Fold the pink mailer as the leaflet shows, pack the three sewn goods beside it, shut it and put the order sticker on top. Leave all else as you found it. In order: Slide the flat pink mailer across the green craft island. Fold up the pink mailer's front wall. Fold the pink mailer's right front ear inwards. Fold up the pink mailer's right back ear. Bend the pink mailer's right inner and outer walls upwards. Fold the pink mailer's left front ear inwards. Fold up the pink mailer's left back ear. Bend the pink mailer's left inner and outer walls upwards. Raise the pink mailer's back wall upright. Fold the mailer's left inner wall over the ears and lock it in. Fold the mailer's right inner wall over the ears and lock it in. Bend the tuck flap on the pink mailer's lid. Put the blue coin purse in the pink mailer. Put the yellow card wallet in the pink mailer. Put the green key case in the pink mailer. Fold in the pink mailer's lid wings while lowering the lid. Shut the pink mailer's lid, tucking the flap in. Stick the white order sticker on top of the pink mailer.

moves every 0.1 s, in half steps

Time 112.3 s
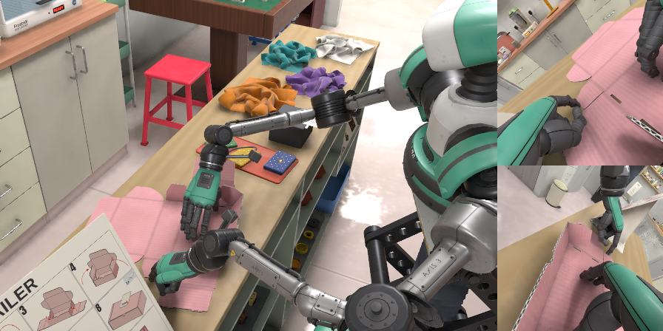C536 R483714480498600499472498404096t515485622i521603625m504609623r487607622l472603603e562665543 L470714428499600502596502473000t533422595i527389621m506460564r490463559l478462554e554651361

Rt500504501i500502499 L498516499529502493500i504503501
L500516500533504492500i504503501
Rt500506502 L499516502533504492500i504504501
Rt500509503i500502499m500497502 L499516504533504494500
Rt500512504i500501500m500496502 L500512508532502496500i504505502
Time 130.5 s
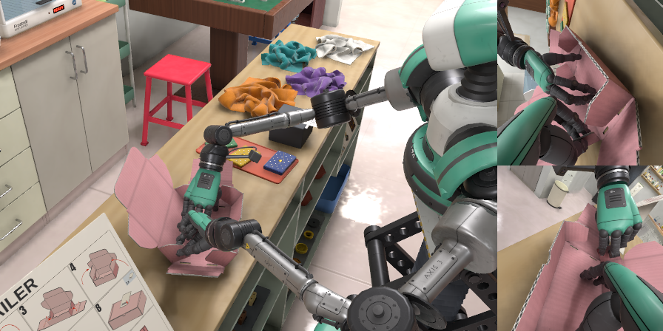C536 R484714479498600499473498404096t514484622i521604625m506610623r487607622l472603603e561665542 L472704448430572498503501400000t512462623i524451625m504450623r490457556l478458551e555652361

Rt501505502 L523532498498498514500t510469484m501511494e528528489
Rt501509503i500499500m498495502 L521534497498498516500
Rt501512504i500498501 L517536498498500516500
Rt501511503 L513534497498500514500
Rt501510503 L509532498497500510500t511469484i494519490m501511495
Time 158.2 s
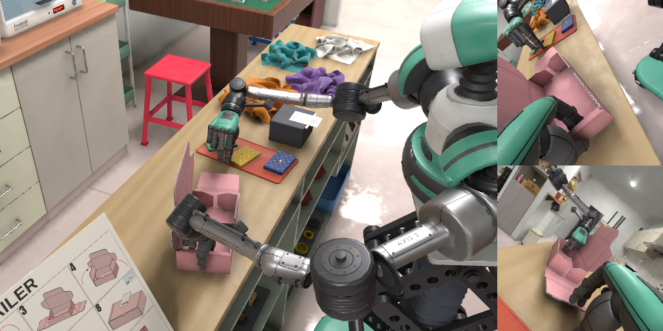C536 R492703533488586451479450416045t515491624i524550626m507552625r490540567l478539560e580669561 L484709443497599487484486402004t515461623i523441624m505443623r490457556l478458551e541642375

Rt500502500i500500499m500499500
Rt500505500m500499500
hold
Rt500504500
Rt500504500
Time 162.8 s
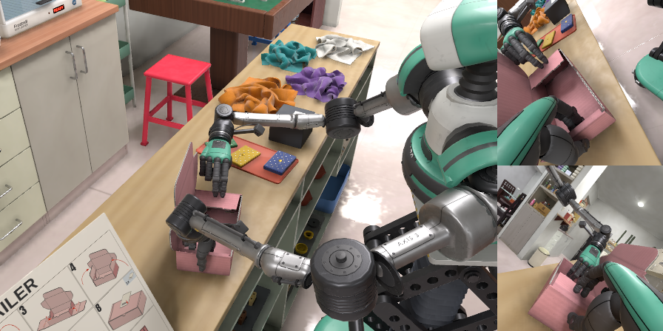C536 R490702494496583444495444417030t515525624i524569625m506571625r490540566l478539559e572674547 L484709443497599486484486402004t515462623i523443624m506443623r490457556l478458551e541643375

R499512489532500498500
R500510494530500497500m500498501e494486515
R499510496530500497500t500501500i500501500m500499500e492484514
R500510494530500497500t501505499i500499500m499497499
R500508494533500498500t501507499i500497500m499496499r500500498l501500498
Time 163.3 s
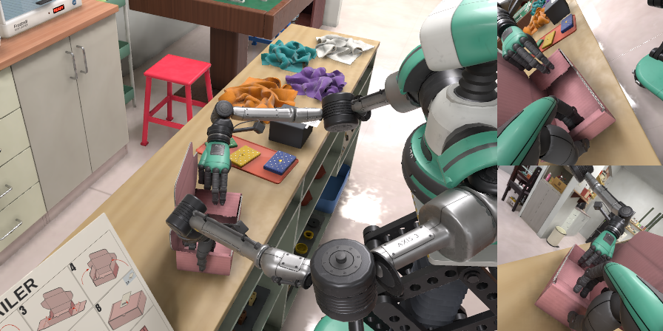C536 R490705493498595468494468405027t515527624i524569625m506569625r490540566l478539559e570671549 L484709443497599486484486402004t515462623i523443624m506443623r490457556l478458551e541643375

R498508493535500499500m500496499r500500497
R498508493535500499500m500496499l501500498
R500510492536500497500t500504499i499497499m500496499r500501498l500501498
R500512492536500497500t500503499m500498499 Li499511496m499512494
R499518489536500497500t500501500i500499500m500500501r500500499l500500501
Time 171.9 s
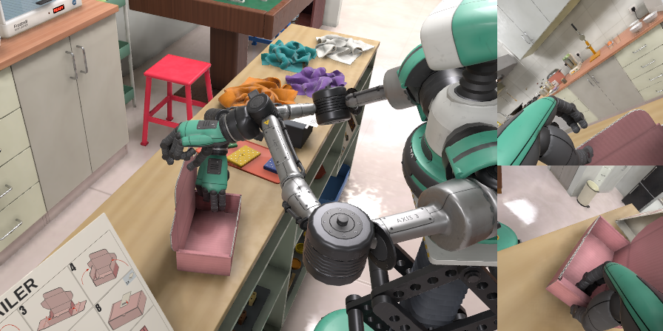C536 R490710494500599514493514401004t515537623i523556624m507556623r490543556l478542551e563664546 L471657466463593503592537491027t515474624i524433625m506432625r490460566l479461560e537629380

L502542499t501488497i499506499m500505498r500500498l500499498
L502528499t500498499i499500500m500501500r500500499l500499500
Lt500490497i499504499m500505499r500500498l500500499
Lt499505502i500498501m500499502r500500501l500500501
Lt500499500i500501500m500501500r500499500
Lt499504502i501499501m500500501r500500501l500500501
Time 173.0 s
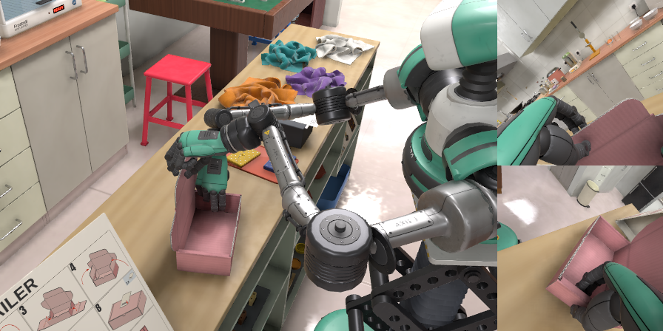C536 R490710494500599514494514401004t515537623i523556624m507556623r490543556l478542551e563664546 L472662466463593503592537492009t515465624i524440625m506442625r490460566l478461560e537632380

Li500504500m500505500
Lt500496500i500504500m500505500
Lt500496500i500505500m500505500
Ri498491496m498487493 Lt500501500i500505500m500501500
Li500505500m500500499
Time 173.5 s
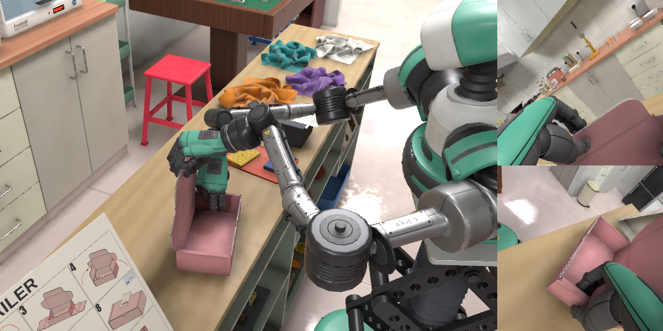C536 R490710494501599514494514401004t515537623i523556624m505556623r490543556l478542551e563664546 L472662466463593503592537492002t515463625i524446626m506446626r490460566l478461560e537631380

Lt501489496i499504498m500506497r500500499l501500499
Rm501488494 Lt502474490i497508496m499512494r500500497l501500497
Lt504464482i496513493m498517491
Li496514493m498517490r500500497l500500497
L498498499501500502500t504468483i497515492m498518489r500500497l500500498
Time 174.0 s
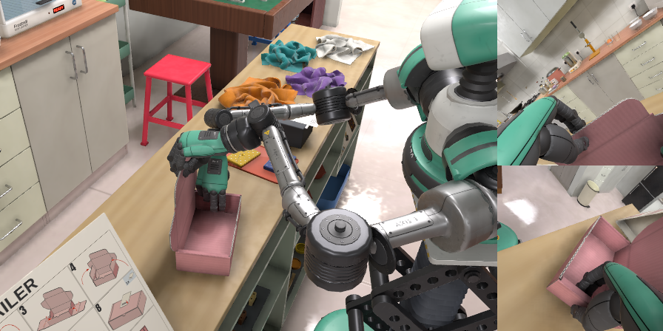C536 R490710494500599514494514401004t515538623i523557624m506556623r490543556l478542550e563664546 L472662466463593503592537492000t515459624i522447625m507447626r490460562l479461556e537632380

L498500499502500509500t504469484r500500497l501500498
L496502499502500515500i497515493r500500497l501499498
L496504501502500525500e504506493
L494506500502500532500r500499497l500500498
L487510501503500534500
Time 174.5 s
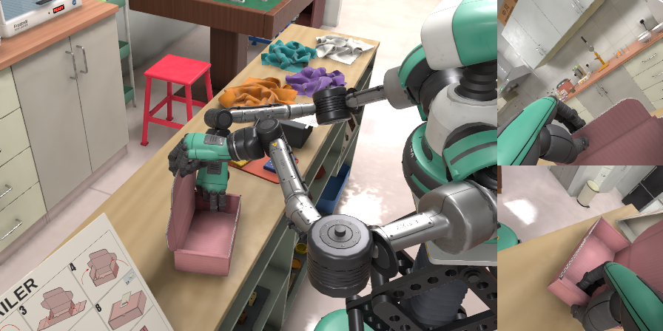C536 R490710494500599514494514401004t515538623i523557624m506556623r490543556l478542550e563664546 L470662466446584505584554493000t515459624i523446625m506447626r491460558l479460553e538633378

L479516501504500532500t505469484l500500498
L475524502503500528500
L471532501501500521500i497517492m498519488r499499499l500499499
L471540501500500516500
L475546500500500515500t505471485m498521487r500499499l500499499
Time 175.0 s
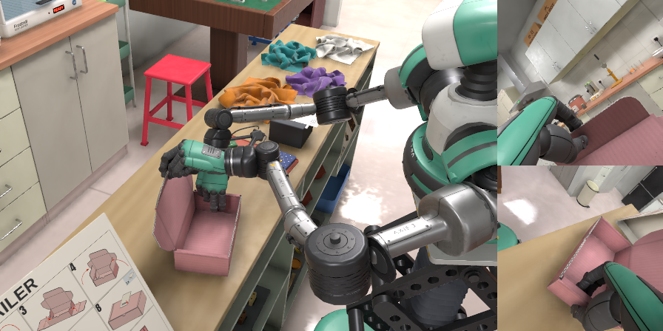C536 R490710494500599514493514401004t515538623i523557624m506556623r490543556l478542550e563664546 L464665467430571506570571493000t514457623i518445625m507445626r490459557l478459551e539639380

L484552498501500519500t505473486i501520491r500498499e501528511
L492558498502500523500e503532511
L501562498503500528500
L505556497502500532500
L507550498503500534500
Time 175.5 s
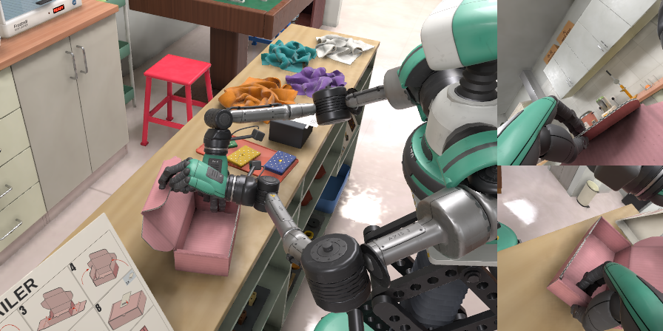C536 R490710494500599514494514401004t515538623i523557624m506556623r490543556l478542550e563665546 L462674467416553508553585495000t515458623i520446625m506446625r490457556l478459551e540647382

L504544499504500532500i500517492
L502536499502500525500
L502528499502500517500
L506514500501498504500e498504506
L511502499500498492500
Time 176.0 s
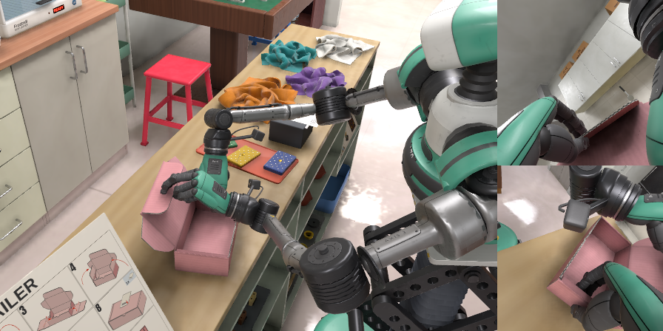C536 R490710494500599514494514401004t515538623i523557624m506556623r490543556l478542550e563665546 L463677466406534508534594497000t515459624i520447625m506446625r490457556l478459551e541653386

L517486498499500481500t503470485
L523474498498500477500
L530470497496500476500
L532472498497500479500
L532476496497500479500
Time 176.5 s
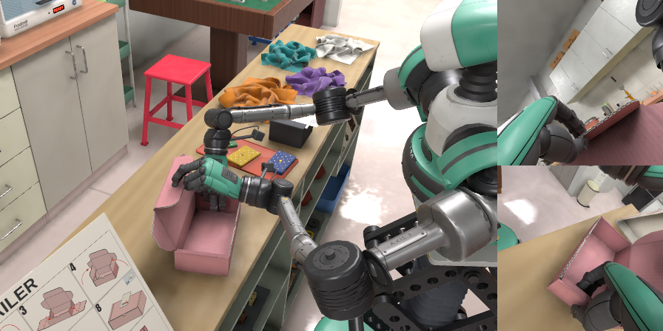C536 R490710494500599514494514401004t515538623i523557624m506556623r490543556l478542550e563665546 L470670466413549508549587496000t514460624i520448624m506448625r490457556l478459551e541648380

L534476497499500481500t503469484i500515493e501478482
L530480497500498485500
L521486499499498489500t502476489i501512495m499515492
Lt501492497i501504498m500505497
L502496501t500501500i500499500m501500500
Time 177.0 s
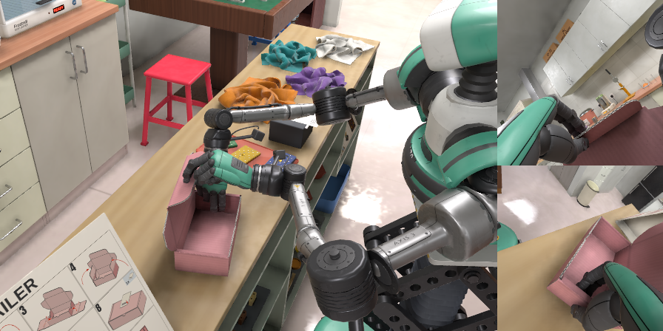C536 R490710494500599514494514401004t515538623i523557624m506556623r490543556l478542550e563665546 L476667465418557507557582495000t514461624i520447624m506447625r490457556l478459551e541645377

L500500500t500501500m501499500
Lt500501500i499498500m500498500
Lt500502500i499498500m500498500
Rt502530485m500487493 Lt501505500i500494500m500493499r500501501l500501501
Lt501508500i501491501m500491500r500501502l501502503
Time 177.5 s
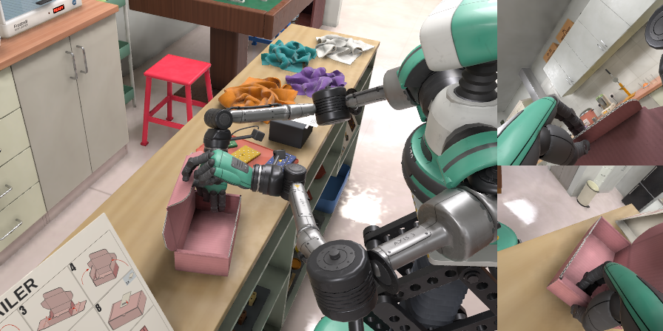C536 R490710494500599514494514401004t515538623i523557624m507556623r490543556l478542550e563665546 L476667465418557507557582495009t514465624i519442624m506442625r490458556l478459551e541645377

Li503493501r500502506l500502505
Rm497486492 Lr500501504
Li503499500r500503504l500500502
Li502499500r500502503l500499503
Rm502488494 Lr500501503
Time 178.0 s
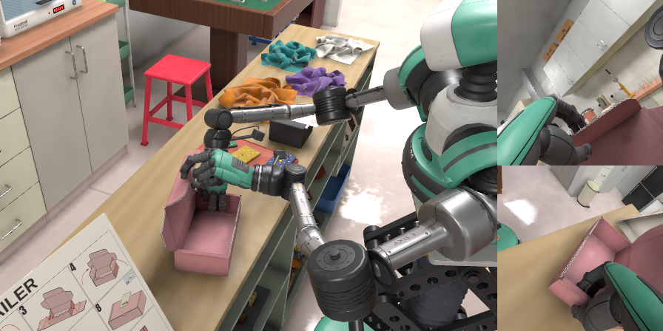C536 R490710494501599514494514401004t514538623i523557624m503556623r490543556l478542550e563665546 L476667465418557507557582495020t515471624i523436625m506436625r490461563l478460557e541645377

Ll501500502
Lr500499501l501500501
Rm499486493 Lr500499501
Lr500499501l500500501
R500500500500500500500 Lr500499501
Lr500500501l500501501
hold
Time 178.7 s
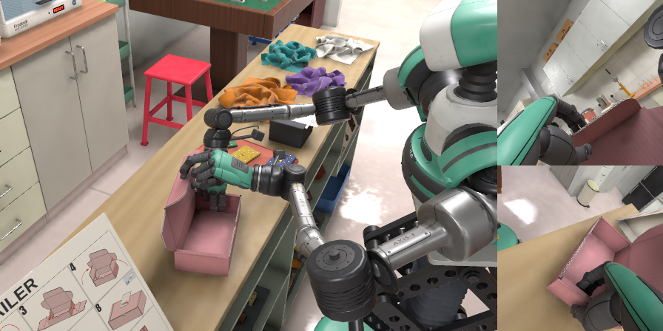C536 R490710494500599514493514401004t515538623i523557624m506556623r490543556l478542550e563665546 L476667465418557507557582495020t515471624i524436625m506436625r490460565l479460559e541645377

hold
R500500500
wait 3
Rt501529487i499491497
Rt500514495i500496499m499493497
Rt500499500i499500500m500499500
Ri500501500m500501500
Rt500499500i500502500m500502500
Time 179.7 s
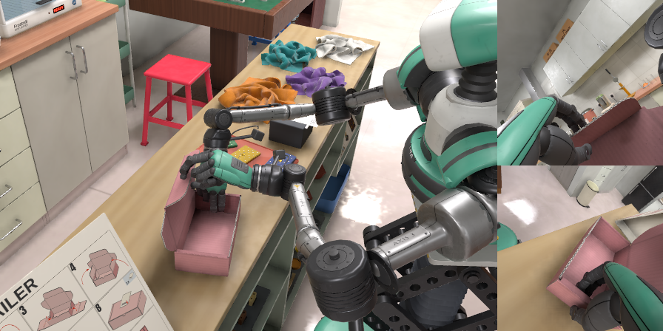C536 R490710494500599514494514401008t515535624i523558624m506557624r490543556l478542550e563665546 L476667465418557507557582495020t515471624i524436625m506436625r490460566l479461560e541645377

Rt500499500i500502500m500503500
Rt500498500i500503500m500503500
Rt500489500i500510501m500509501r500499502l500499501
Ri501510501r500498506l501498505
Ri501507501m500507501r500498505l500498504
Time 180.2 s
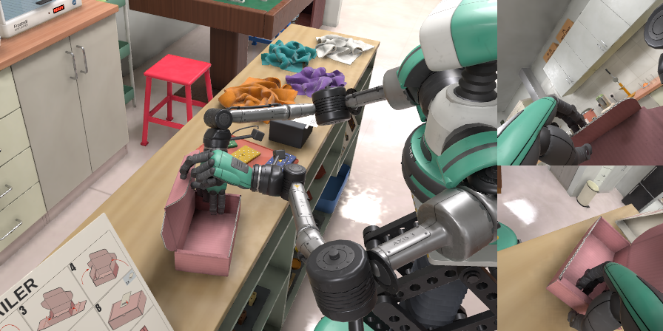C536 R490710494500599514494514401027t515526624i523569625m506567625r490541559l479540553e563665546 L476667465418557507557582495020t515471624i524436625m506436625r490460566l479461560e541645377

Ri500501500r500497506l501499506 Li500499500m500499500
R504492501r500499508 L509490498t500506500i500494500m500494500
R508476500501500498500t500500501r500500509l501500504 L523476498t500510500i500490500m500490500
R513454499501506498500r499501507l500500502 L533464492506500493500
R515434500498514499500r500501501 L534460482514500485500
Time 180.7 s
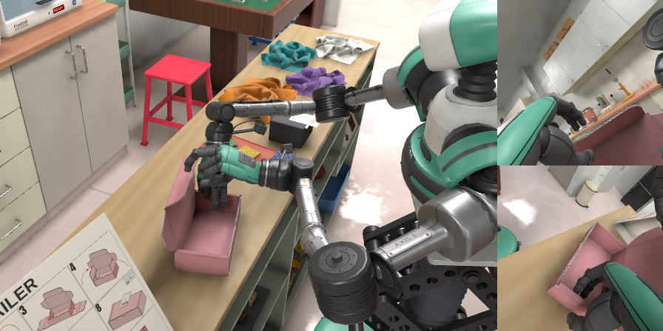C536 R491705494501599514492514401030t515524624i523569625m506569625r490540568l479539559e563664548 L480663465419558508558581496037t515479624i524427625m506427625r490460566l479461560e542644375

R516432502496524501500r500500498 L527464470522502479500
R515446506495532503500t500499500i500501500m500501500 L515474460527502476500
R513460512495536503500t500494500i500506500m500507500 L504484453527500474500e529482446
R514466516493538502500t500488500i500512500m500512500r500500499 L498490452527500474500e533480447
R517468523493538502500t500484500i500516500m500516500 L496490451527500474500e537480446
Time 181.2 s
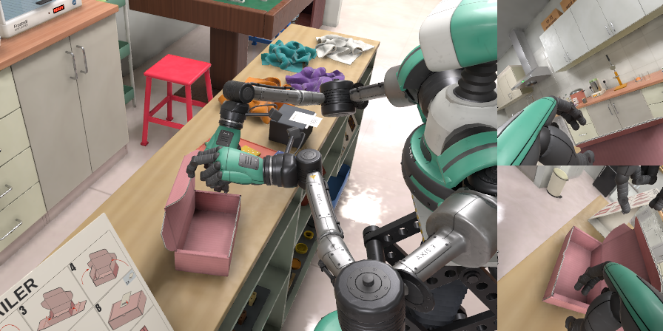C536 R495691496502600508462508408047t515516625i523578625m506578625r490540566l479539559e569664556 L483657454434571525575565513040t515481624i524426625m506426625r490460566l479461560e548640362

R520472528493538502500t500487500i500512500m500512500 L497490450527500474500e541482445
R522480533495538503500 L494494451527502474500e542480451
R522484535495538503500 L487498453527502474500
R520484534495538503500 L478502459527500474500
R520486534493538502500 L469510467527500474500
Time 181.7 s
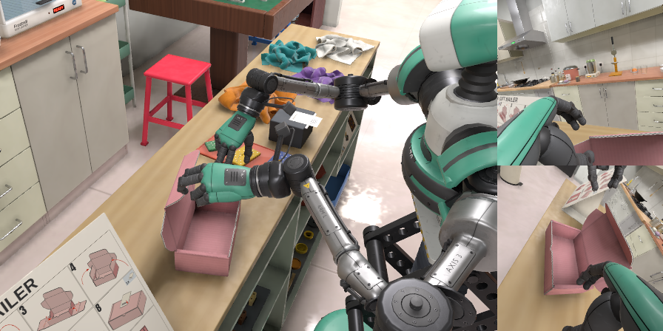C536 R500686504501600503433502425066t515506625i523587625m506587625r490540566l479539559e580664565 L481657444452576543587541526040t515481624i524426625m506426625r490460566l479461560e559636350

R519488530495534503500 L461514475527500474500
R514490524496526501500 L458518481528502472500
R509494515498516499500 L455518482528502472500
L455520482527500474500
L457520482527500474500
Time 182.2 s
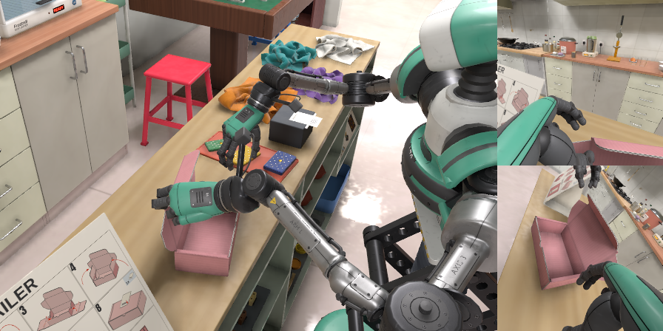C536 R503685508500600500422500437066t515506625i523587625m506587625r490540566l479539559e586664570 L472661440468573561594515531040t515481624i524426625m506426625r490460566l479461560e560635349

R500500500500500500500 L457522482527500474500
L463518484525500478500
L472514488519500482500
L483506493511500488500
L493502496
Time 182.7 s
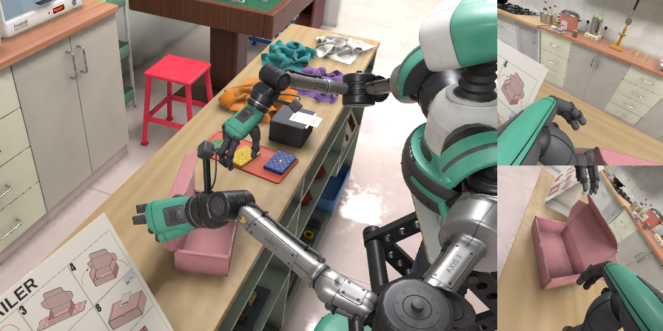C536 R503685508500600500422500437066t515506625i523587625m506587625r490540566l479539559e586664570 L463665437482564574595492531040t515481624i524426625m506426625r490460566l479461560e559636351

hold
hold
R502498501i500501500m500501500
R508500510501508498500t500497500i500504500m500504500
R517502523501516498500
R527502538503526497500
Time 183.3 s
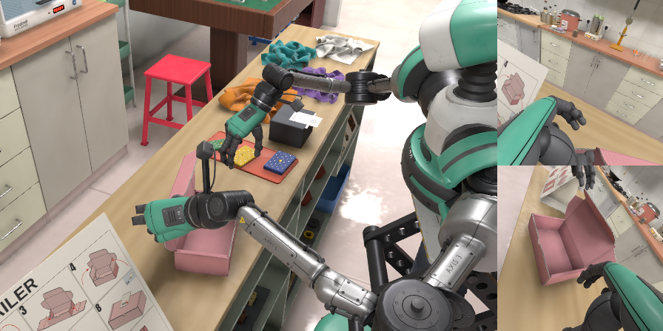C536 R505685511501600500418501443072t515504625i523590625m506591625r490540566l479539559e588663571 L463665437481564574595492531040t515481624i524426625m506426625r490460566l479461560e559636351

R535502548503534495500
R540502554504538493500
R539504556504538493500e549468536
R539504556504538493500
R537504555504538493500
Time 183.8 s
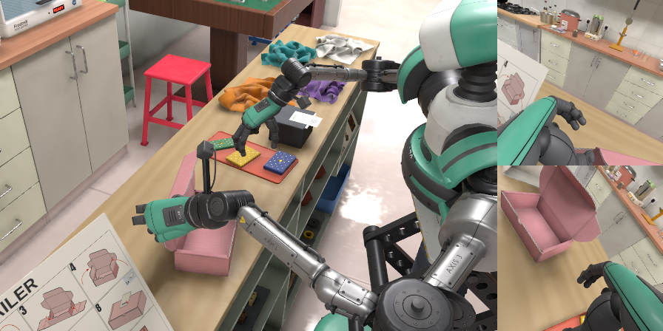C536 R515686525507600502404507474073t515503625i523591625m506591625r490540566l479539559e600657580 L463665437481564574595492531040t515481624i524426625m506426625r490460566l479461560e559636351

R537502555504538493500
R539502556504536493500
R540504554504536493500
R540506554504538493500
R537510555504538493500
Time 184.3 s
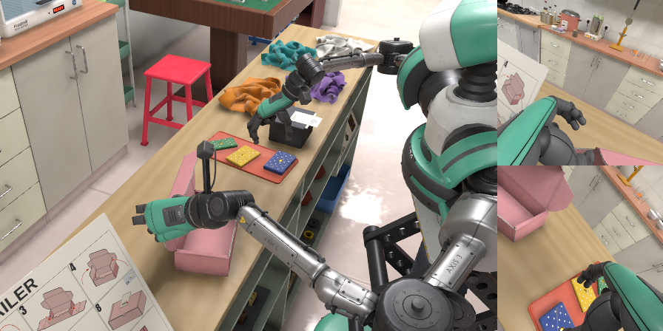C536 R525687540513599502401513507073t515503625i523591625m506591625r490540566l479539559e612644586 L463665437481564574595492531040t515481624i524426625m506426625r490460566l479461560e559636351

R536514553504538493500
R531526546502536492500
R525536538502534494500
R516546525503534495500
R507552512503532495500
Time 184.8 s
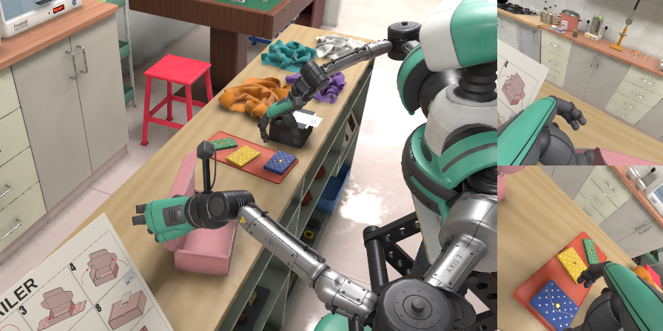C536 R532696549518598499409517538073t515503625i523591625m506591625r490540566l479539559e617633589 L464665437481564574595492531040t515481624i524426625m506426625r490460566l479461560e559636351

R501550502503528495500
R500538500503522495500
R501520498
hold
R500500500500500500500
hold
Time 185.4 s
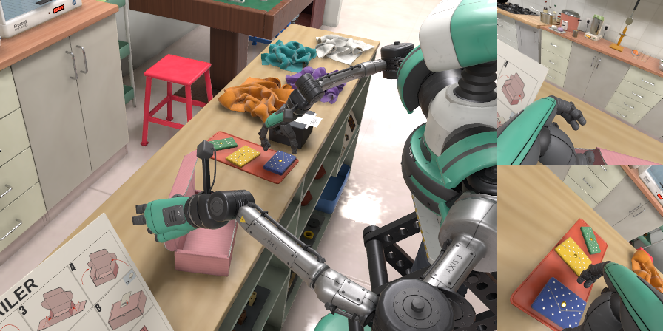C536 R532702549521598498415519549073t515503625i523591625m506591625r490540566l479539559e615647586 L463665437481564574595492531040t515481624i524426625m506426625r490460566l479461560e558636351

R500502500499500502500
R502512499502502509500
R505524495502504517500
R506532493503504521500
R506532491503504521500
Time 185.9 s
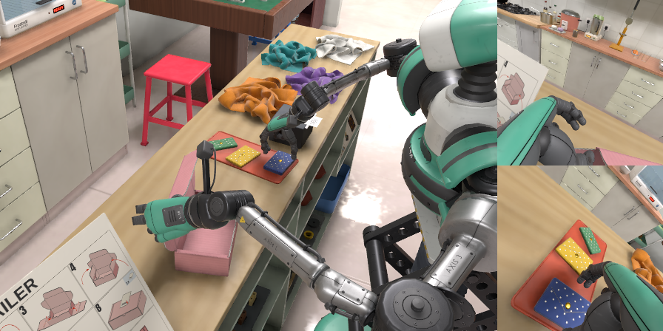C536 R532707548511599499415510551073t515503625i523591625m506591625r490540566l479539559e617645587 L463665437481564574595492531040t515481624i524426625m506426625r490460566l479461560e558636351

R505528495503502519500
R503524497502500515500 L500500500
R498516501500500508500
R492508506499500504500
R492504506
